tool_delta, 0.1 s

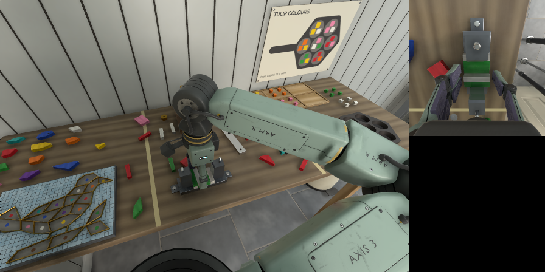R -15 440 292, 0 100 0, 30 0 -95, 59. Base. Camera 487, 0 71 71, 100 0 0

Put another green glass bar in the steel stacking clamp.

R500500492 B500500500
